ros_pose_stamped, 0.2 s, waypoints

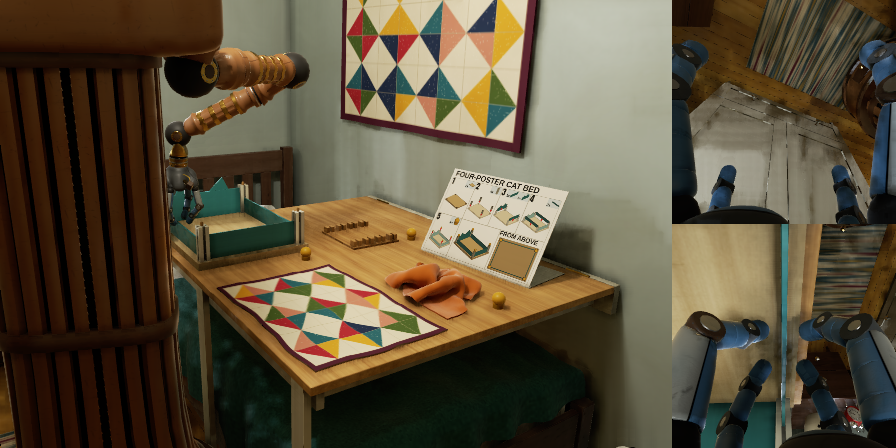R 530 -161 103, 8 6 -100, 41 91 8, 51, tips 0 -36 179, 36 0 178, 0 35 178, -35 0 178. L 664 327 39, 0 0 -100, 0 -100 0, 195, tips 0 110 179, 110 0 179, 0 -110 179, -110 0 179. Base. Camera -1393 -290 645, 94 -20 -29, -20 -98 2
right_pose: {position: {x: 0.5295, y: -0.1609, z: 0.1034}, orientation: {x: 0.210, y: 0.977, z: 0.036, w: 0.031}}
right_gripper: {position: 0.0511}
right_thumb: {thumb_x: 0.0000, thumb_y: -0.0360, thumb_z: 0.1786}
right_index: {index_x: 0.0357, index_y: 0.0003, index_z: 0.1784}
right_middle: {middle_x: -0.0001, middle_y: 0.0348, middle_z: 0.1783}
right_ring: {ring_x: -0.0351, ring_y: -0.0001, ring_z: 0.1785}
left_pose: {position: {x: 0.6641, y: 0.3274, z: 0.0395}, orientation: {x: -1.000, y: 0.000, z: 0.000, w: 0.001}}
left_gripper: {position: 0.1954}
left_thumb: {thumb_x: 0.0000, thumb_y: 0.1097, thumb_z: 0.1788}
left_index: {index_x: 0.1098, index_y: 0.0000, index_z: 0.1788}
left_middle: {middle_x: 0.0000, middle_y: -0.1098, middle_z: 0.1788}
left_ring: {ring_x: -0.1098, ring_y: 0.0000, ring_z: 0.1788}
base: {forward: 0.0000, left: 0.0000, turn_left: 0.000}

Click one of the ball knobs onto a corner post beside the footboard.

right_pose: {position: {x: 0.5275, y: -0.1686, z: 0.1466}, orientation: {x: 0.210, y: 0.977, z: 0.035, w: 0.030}}
right_gripper: {position: 0.0522}
right_thumb: {thumb_x: 0.0000, thumb_y: -0.0360, thumb_z: 0.1790}
right_index: {index_x: 0.0360, index_y: 0.0004, index_z: 0.1783}
right_middle: {middle_x: -0.0002, middle_y: 0.0351, middle_z: 0.1784}
right_ring: {ring_x: -0.0349, ring_y: -0.0007, ring_z: 0.1786}
left_pose: {position: {x: 0.6640, y: 0.3276, z: 0.0394}, orientation: {x: -1.000, y: 0.000, z: -0.001, w: 0.001}}
base: {forward: -0.0001, left: 0.0000, turn_left: 0.000}
